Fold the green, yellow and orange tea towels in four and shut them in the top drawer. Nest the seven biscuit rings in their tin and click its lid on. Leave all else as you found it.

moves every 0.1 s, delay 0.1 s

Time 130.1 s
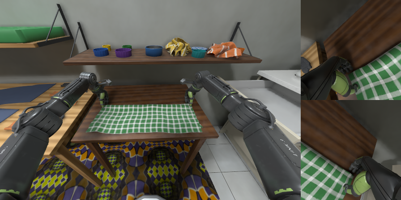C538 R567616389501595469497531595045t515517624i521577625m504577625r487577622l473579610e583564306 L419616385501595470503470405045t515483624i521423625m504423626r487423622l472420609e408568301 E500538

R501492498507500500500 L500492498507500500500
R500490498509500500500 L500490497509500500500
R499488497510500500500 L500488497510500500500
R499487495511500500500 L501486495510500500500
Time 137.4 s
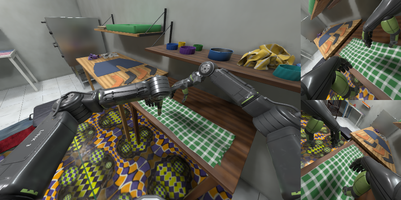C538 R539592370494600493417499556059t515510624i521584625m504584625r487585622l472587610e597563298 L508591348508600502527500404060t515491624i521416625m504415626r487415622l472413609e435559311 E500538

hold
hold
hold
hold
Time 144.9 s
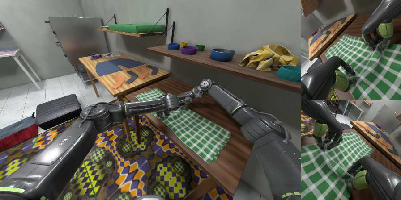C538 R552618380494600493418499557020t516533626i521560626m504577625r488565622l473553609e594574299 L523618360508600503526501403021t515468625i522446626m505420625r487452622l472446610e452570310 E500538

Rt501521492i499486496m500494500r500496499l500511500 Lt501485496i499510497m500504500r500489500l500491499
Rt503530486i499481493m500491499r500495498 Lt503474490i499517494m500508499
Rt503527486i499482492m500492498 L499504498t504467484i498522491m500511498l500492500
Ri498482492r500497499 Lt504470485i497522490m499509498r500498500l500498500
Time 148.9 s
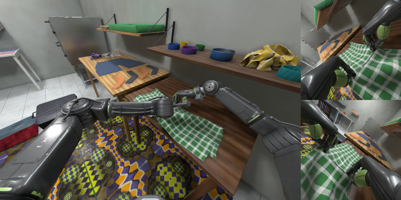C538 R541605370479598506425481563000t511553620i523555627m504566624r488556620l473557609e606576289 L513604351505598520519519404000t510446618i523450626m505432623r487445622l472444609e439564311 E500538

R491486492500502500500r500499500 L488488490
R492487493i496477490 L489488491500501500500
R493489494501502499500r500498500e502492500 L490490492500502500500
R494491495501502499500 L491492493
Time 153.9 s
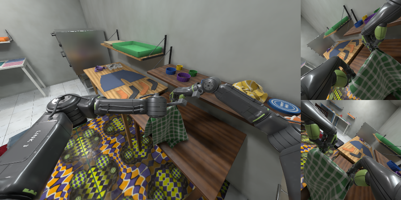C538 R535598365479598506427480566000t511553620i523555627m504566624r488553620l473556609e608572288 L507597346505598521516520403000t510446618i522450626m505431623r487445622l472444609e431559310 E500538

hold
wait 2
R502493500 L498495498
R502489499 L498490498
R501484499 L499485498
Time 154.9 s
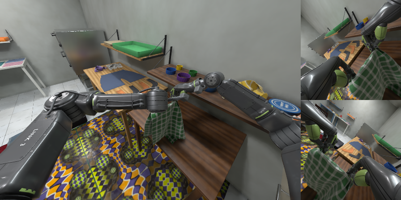C538 R536590364480598506427480566000t511553620i523555627m504566624r488553620l473556609e608569288 L507590346505598521516520403000t510446618i522450626m505432623r487445622l472444609e431556310 E500538

R501476496501501500500 L499477496
R501476494501502500500 L499478494500502500500
R501477491500503500500 L499479493500503500500e497488499
R501478488500504500500 L498480492500503500500e496488499
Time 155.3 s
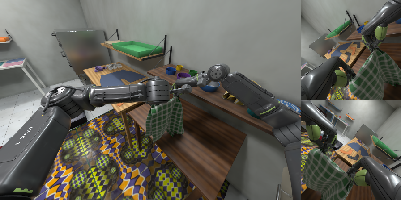C538 R536581363479597508428479567000t511553620i523555627m504566624r488553620l473556609e609565289 L507581344505598521516520403000t510446618i522450626m505432623r487445622l472444609e432552310 E500538

R500479487501504500500 L497480490500504500500e495488498
R501481486501505499500 L497482489500505500500
R501482484500505499500 L497482489500505500500
R501480484500505500500 L497481489500505500500
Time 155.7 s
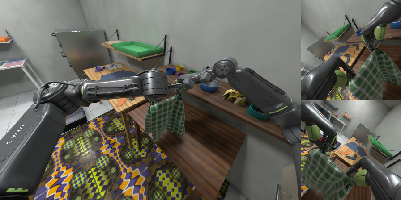C538 R536574357480598509432479571000t511553620i523555627m504566624r488553620l473556609e611562287 L507574341507598521510520403000t510446618i522450625m505432623r487445622l472444609e430547309 E500538

R502482484500506500500 L498483489500505500500e493487497
R502482484500506500500 L498484489500506500500e491481495
R501482483501506500500 L497483488500506500500e491484495
R501483482500506500500 L497484488500505500500e493489496
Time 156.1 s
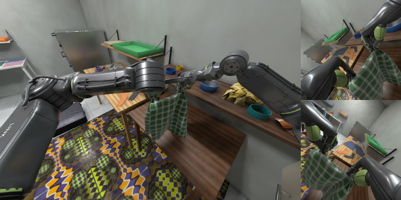C538 R537567351480597510438479576000t511553620i523555627m504566624r488553620l473556609e614559284 L507567337508597521502521402000t510446618i522450625m505432623r487445622l472444609e427542308 E500538

R501484482500505499500 L498485488500505499500
R502485481500506499500 L498485487500506499500
R502485481500506500500 L498487487500506500500
R502486480500506500500 L498488487500506500500
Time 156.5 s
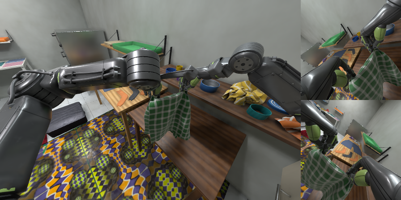C538 R537561344481598512444479580000t511553620i523555627m504566624r488553620l473556609e616555281 L506561332510597520495521402000t510446618i522451625m505432623r487445622l472444609e425538306 E500538

R502488480500506500500 L499488486500506500500
R502489479500506500500 L499489485500506500500
R502489479500506499500 L499490485500506500500
R502489478501506499500 L499491485500506500500
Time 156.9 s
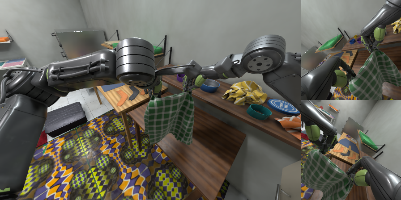C538 R538557336482597514451479585000t511553620i523555627m504566624r488553620l473556609e618553278 L506556326512597519486521403000t510446618i522451625m505432623r487445622l472444609e423536305 E500538

R502490478500506500500 L499491486500506500500
R502490478500506500500 L499491486499506500500
R502490479500506500500 L499491485500506500500
R501491480500506500500e503491494 L499492486500505500500
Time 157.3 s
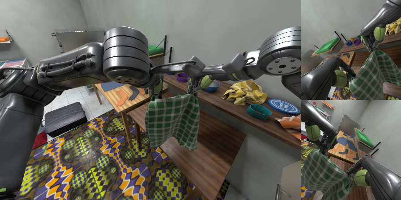C538 R539554328483597515458479588000t511553621i523555627m504566624r488553620l473556609e620550276 L507554321513597518478521405000t510446618i522451625m505432623r487445622l472444609e422534305 E500538

R501492482500506499500e501490496 L499492488500505500500
R501493485500504499500e502493496 L499494490500504500500
R501494489500503500500 L499495492500503500500
R501496494
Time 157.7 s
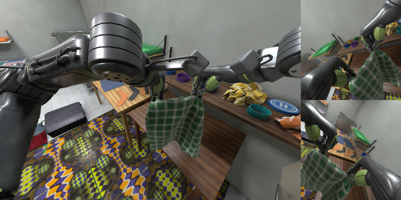C538 R540551320485597517465479591000t511553621i523555627m504566624r488553620l473556609e621547274 L507550316514597517471521407000t510446618i522451625m505432623r487445622l472444609e422533304 E500538

hold
hold
hold
hold
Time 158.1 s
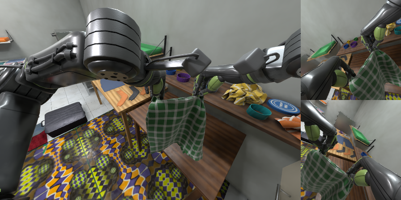C538 R540550318485597517467479592000t511553621i523555627m504566624r488553620l473556609e621546273 L507550315514598517470521407000t510446618i522451625m505431623r487445622l472444609e422533304 E500538

hold
hold
hold
hold
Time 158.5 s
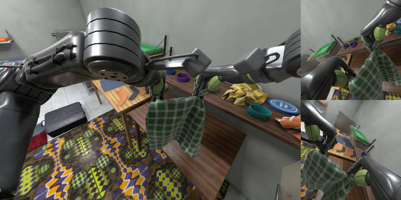C538 R540550318485597517467479592000t511553621i523555627m504566624r488553620l473556609e621546273 L507550315514598517470520407000t510446618i522451625m505431623r487445622l472444609e422533304 E500538

hold
hold
hold
hold
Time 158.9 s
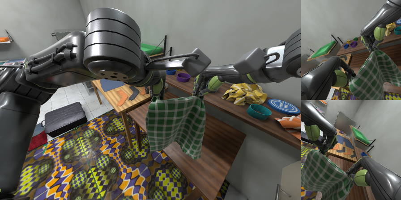C538 R540550318485597517467479592000t511553621i523555627m504566624r488553620l473556609e621546273 L507550315514598517470520407000t510446618i522451625m505431623r487445622l472444609e422533304 E500538

hold
hold
hold
hold
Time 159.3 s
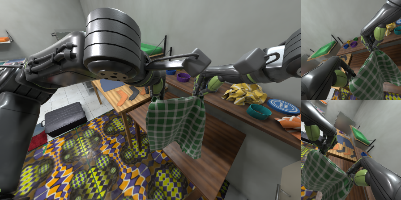C538 R540550318485597517467479592000t511553621i523555627m504566624r488553620l473556609e621546273 L507550315514598517470520407000t510446618i522451625m505431623r487445622l472444609e422533304 E500538

hold
hold
hold
hold
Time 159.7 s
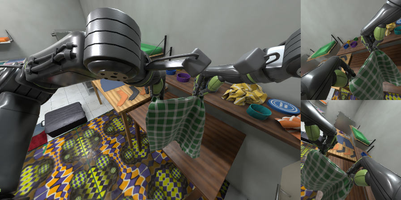C538 R540550318485597517467479592000t511553621i523555627m504566624r488553620l473556609e621546273 L507550315514598517470520407000t510446618i522451625m505431623r487445622l472444609e422533304 E500538

hold
hold
hold
hold
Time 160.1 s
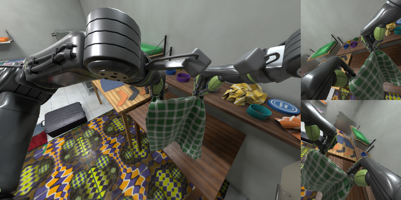C538 R540550318485597517467479592000t511553621i523555627m504566624r488553620l473556609e621546273 L507550315514598517470520407000t510446618i522451625m505431623r487445622l472444609e422533304 E500538

hold
hold
hold
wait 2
B500499498
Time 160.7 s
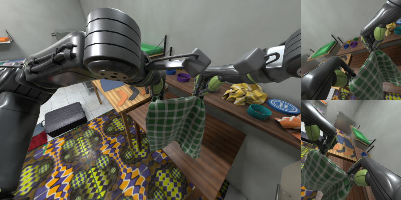C538 R540550318485597517467479592000t511553621i523555627m504566624r488553620l473556609e621546273 L507550315514598517470520407000t510446618i522451625m505431623r487445622l472444609e422533304 E500538

B499496493
B496491484
B494486473
B492481463
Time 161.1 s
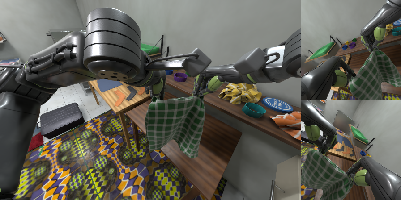C538 R541550318485597516467479592000t511553621i523555627m504566624r488553620l473556609e622546272 L507550315515597517470520407000t510446618i522451625m505431623r487445622l472444609e423533303 E500538

B489476455
L502499498500500500500 B487471447
B485467439
B484465433
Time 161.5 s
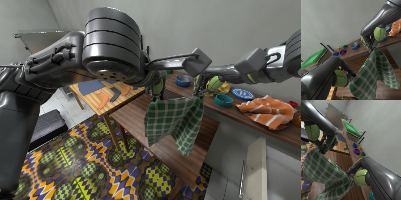C538 R540550318485597517467479592000t511553621i523555627m504566624r488553620l473556609e619546276 L507550315515597517470521407000t510445618i522451625m505431623r487445622l472444609e418533302 E500538

B482463429
B481460424
B480458421
B480458419
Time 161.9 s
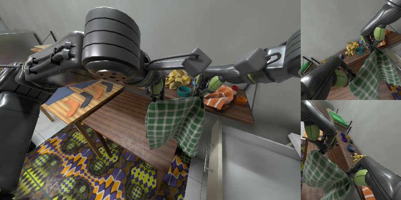C538 R540550318485597517467479592000t511553621i523555627m504566624r488553620l473556609e618546277 L507550315515597517470520407000t510445618i522451625m505431623r487445622l472444609e417533302 E500538

B480458419
B480458419
B480459421
B481461425
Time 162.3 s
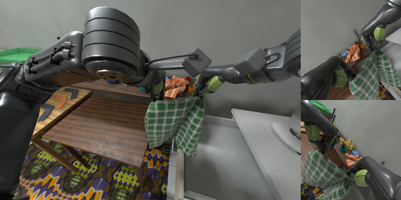C538 R540550318484597517467479592000t511553621i523555627m504566624r488553620l473556609e617546277 L507550315515598517470520407000t510445618i522451625m505431624r487445622l472444609e416533302 E500538

B483463430
B485465435
L498500500 B486469442
B488473450
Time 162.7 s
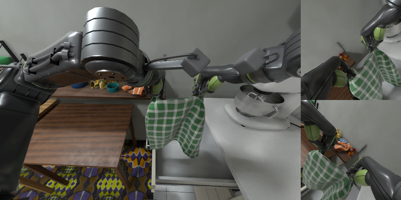C538 R540550318484597517467479592000t511553621i523556627m504566624r488553620l473556609e617546277 L507550315515597517470521407000t510445618i522451625m505431624r487445622l472444609e417533303 E500538

B490478458
B493483466
B495488476
B497492486
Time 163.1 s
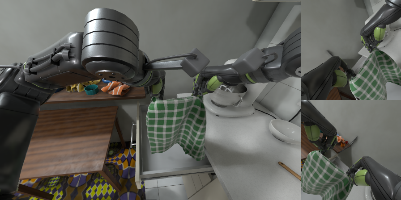C538 R540550319484597517467479592000t511553621i523556627m504566624r488553620l473556609e619546276 L506550315515597517470521407000t510445618i522451625m505431624r487445622l472444609e419533304 E500538

hold
hold
hold
hold
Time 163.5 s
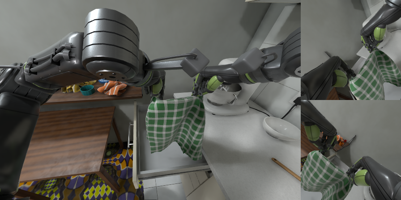C538 R540550319485597517467479592000t511553621i523556627m504566624r488553620l473556609e621546274 L507550315515597517470520407000t510445618i522451625m505431624r487445622l472444609e421533304 E500538

hold
hold
hold
hold
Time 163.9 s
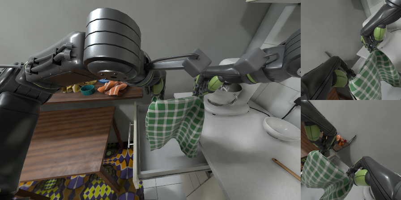C538 R540550318485597517467479592000t511553621i523556627m504566624r488553620l473556609e621546273 L507550315515597517470521407000t510445618i522451625m505431624r487445622l472444609e422533304 E500538

hold
R498499499 L498499499
E498502
E484515
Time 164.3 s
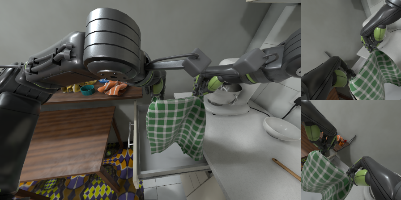C538 R540550318485597517467479592000t511553621i523556627m504566624r488553620l473556609e621546273 L507550315515597517470520407000t510445618i522451625m505431624r487445622l472444609e422533304 E500538

E464536
E450550
E456544
hold
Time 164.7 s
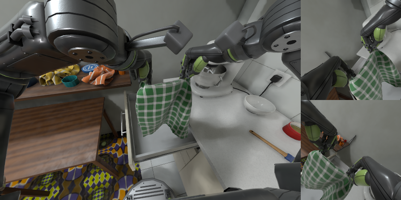C546 R527547325482597514454479586000t511553621i523556627m504566624r488553620l473556609e613543292 L495547316512597519483520404000t510445618i522452625m505431624r487445622l472444609e412530293 E492546

hold
hold
hold
hold
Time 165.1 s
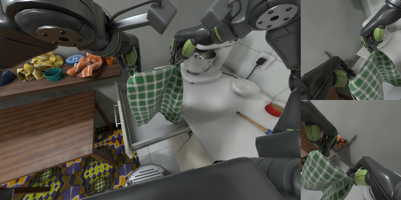C550 R520546327482597513449479583000t511553621i523556627m504566624r488553620l473556609e609542300 L489545317511597519490520403000t510445618i522452625m505431624r487445622l472444609e408528288 E488550

hold
hold
hold
hold
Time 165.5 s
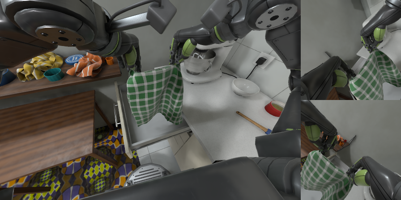C550 R520546327481597513448479583000t511553621i523556627m504566624r488553620l473556609e609542300 L489545317511597519490520403000t510445618i522452625m505431624r487445622l472444609e408528288 E488550

hold
hold
hold
hold
hold
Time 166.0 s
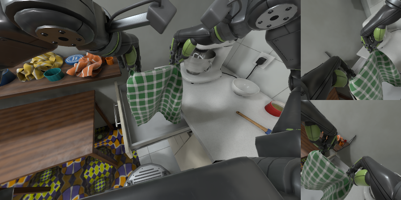C550 R520546327481597513448479583000t511553621i523556627m504566624r488553620l473556609e609542300 L489545317511597519490520403000t510445618i522452625m505431624r487445622l472444609e408528288 E488550

B493499500
B479498500
B463496500
B452495500
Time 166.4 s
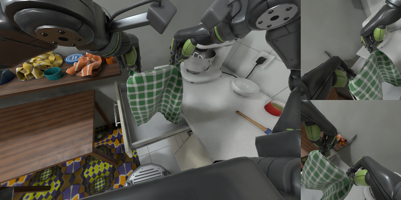C550 R520546326482598512448480583000t511553621i523556627m504566624r488553620l473556609e610541297 L489546316511598519490520402000t510445618i522452625m505431624r487445622l472444609e408528285 E488550

B445494501
B444494501
B448494500
B458495500
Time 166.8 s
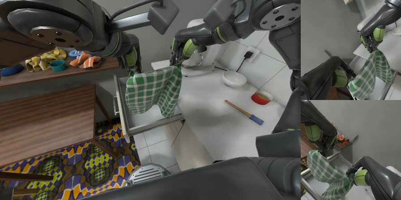C550 R521545326481597514449478583000t511553621i523556627m504566624r488553620l473556609e610541297 L489545315511597520489521403000t510445618i522452625m505431624r487445622l472444609e409528286 E488550

B471497500
B487499500
hold
hold
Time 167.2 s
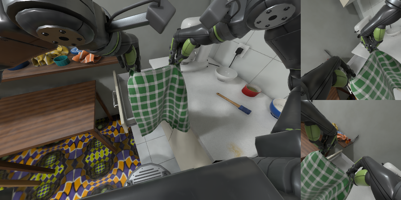C550 R520545328481597514449478583000t511553621i523555627m504566625r488553620l473556609e608542302 L489545317511597520490521403000t510445618i522452625m505431624r487445622l472444609e406529291 E488550

hold
hold
hold
hold
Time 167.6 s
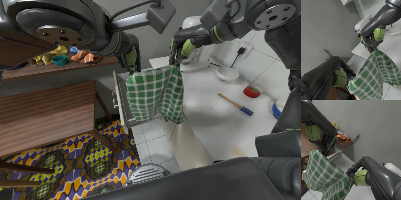C550 R520546327482597513448480583000t511553621i523556627m504566625r488553620l473556609e609541299 L489546317511598519490520403000t510445618i522452625m505431624r487445622l472444609e408528287 E488550

hold
hold
hold
R499499499 L499499499
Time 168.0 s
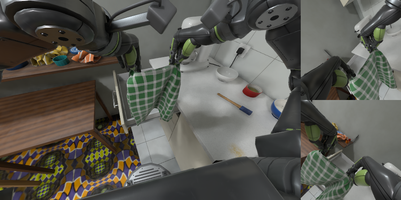C550 R520546327481597513448479583000t511553621i523556627m504566625r488553620l473556609e609542300 L489545317511597520490521403000t510445618i522452625m505431624r487445622l472444609e407528289 E488550

hold
R500503497e500506500 L500504497e500506500
R500512498e500514500 L499513498e499515500
R499520499e500521500 L499521499e499522500
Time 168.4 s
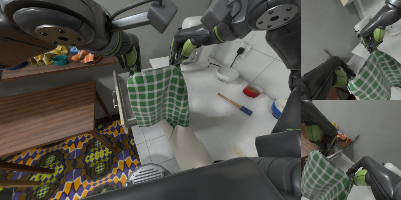C550 R520546327481597513449479583000t511553621i523555627m504566625r488553620l473556609e609541300 L489545316511597519490521403000t510445618i522452625m505431624r487445622l472444609e408528288 E488550

R499524500e501524499 L498525499e499525500
R500527499e502526499 L498527499e499527501
R500523499e501524499 L499523499e499523501
R499518499e500520500 L499518498e500519500
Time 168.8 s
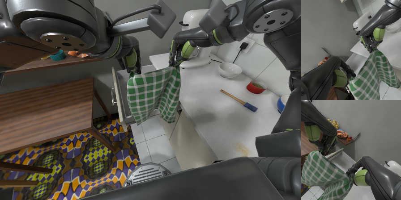C550 R520547327482597513449479583000t511553621i523555627m504566625r488553620l473556609e609542299 L489547317511598519490520403000t510445618i522452625m505431624r487445622l472444609e407529289 E488550

R499514499e499518501 L499514498e500518499
R499509498e498515502 L499509498e501514499
hold
hold
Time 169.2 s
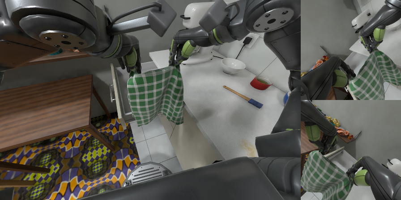C550 R520546327482597513449479583000t511553621i523555627m504566625r488553620l473556609e609542300 L489545317511598519490520403000t510445618i522452625m505431624r487445622l472444609e408528289 E488550

hold
hold
R500500499
hold
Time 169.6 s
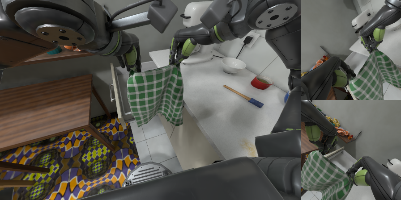C550 R520545327481597513449479583000t511553621i523555627m504566625r488553620l473556609e609541300 L489545317511597519490520403000t510445618i522452625m505431624r487445622l472444609e408528288 E488550

R499502499 L498502499
R499505499 L498506499
R499510500 L499511499
R500513500 L499514500
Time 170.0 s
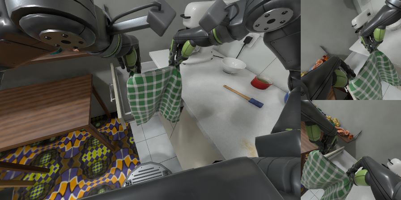C550 R520547327482597513449479583000t511553621i523555627m504566625r488553620l473556609e609542300 L489546317511597519490521403000t510445618i522452625m505431624r487445622l472444609e407529289 E488550

R500516500 L499516500
R500517500 L499518500
R499518500 L498518500
R499518500500499500500 L498518500
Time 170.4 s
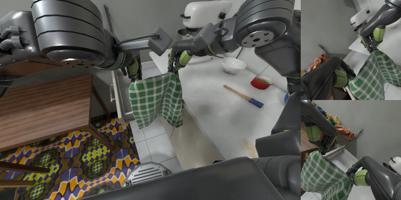C550 R520554328482597513449479583000t511553621i523555627m504566625r488553620l473556609e611546298 L489554318511597519490521403000t510445618i522452625m505431624r487445622l472444609e407533290 E488550

R499518501 L499518500
R500518501 L499518500
R500516500 L498517500
R500515500 L498515500
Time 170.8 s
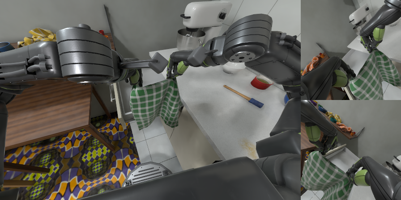C550 R520562329481597513448479583000t511553621i523555627m504566625r488553620l473556609e613549296 L489562318511597519490521403000t510445618i522452625m505431624r487445622l472444609e406538290 E488550

R499512500 L499512500
R499508500 L499510500
R500504499 L499505499
hold
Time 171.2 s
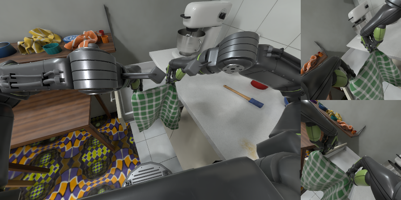C550 R520568329481597513448479583000t511553621i523555627m504566625r488553620l473556609e614552295 L489568319511597519490521403000t510445618i522452625m505431624r487445622l472444609e405542291 E488550

L499499498
hold
hold
hold
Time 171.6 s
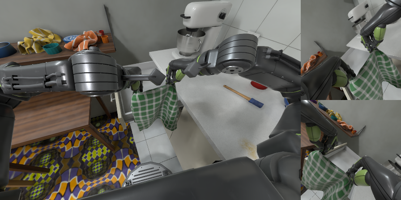C550 R520568329481597513448479583000t511553621i523555627m504566625r488553620l473556609e614552295 L489568319511597519490521403000t510445618i522452625m505431624r487445622l472444609e405543291 E488550

hold
hold
hold
hold
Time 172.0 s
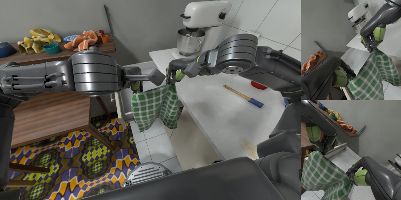C550 R520568329481597513448479583000t511553621i523555627m504566625r488553620l473556609e614552295 L489568319511597519490521403000t510445618i522452625m505431624r487445622l472444609e405543291 E488550

hold
hold
hold
hold
